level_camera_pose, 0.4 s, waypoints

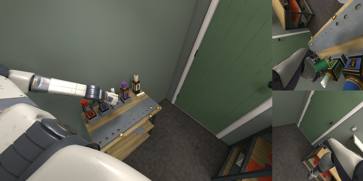R 586 373 -4, 0 100 0, 53 0 85, 96, tips 15 -12 123, 21 106 124, 4 106 125, -13 107 122, -28 104 102. L -171 539 468, -11 63 77, -85 -47 26, 33, tips 16 -22 124, 24 -70 125, 6 -69 126, -10 -42 56, -22 -42 51. Base. Head 32 44. Camera 765, 0 69 72, 100 0 0
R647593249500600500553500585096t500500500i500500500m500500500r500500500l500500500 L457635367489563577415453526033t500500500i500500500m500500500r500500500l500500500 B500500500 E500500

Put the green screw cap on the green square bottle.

L456625376478547585405470492018t502478494i499510498m500512496
